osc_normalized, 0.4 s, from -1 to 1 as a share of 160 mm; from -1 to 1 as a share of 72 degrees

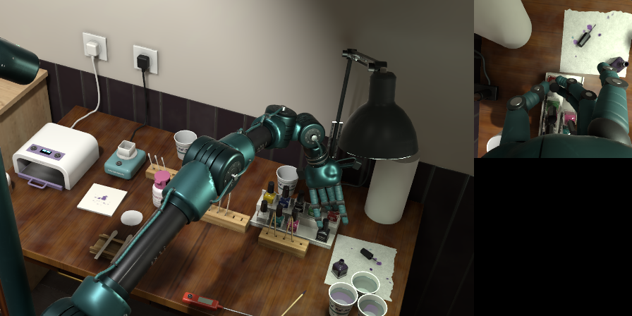R 789 280 100, 35 -25 -91, -59 -81 -1, 8, tips 0 -14 143, 35 78 145, 12 12 146, -12 13 146, -35 80 144. Camera -64 -776 1299, 36 69 -63, 91 -41 6

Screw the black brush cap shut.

[0.000, -0.004, 0.020, -0.003, 0.000, 0.011, 0.84, 0.000, -0.085, 0.032, 0.000, 0.000, 0.000, 0.000, 0.074, 0.028, 0.000, 0.079, 0.026, 0.000, 0.019, -0.009]
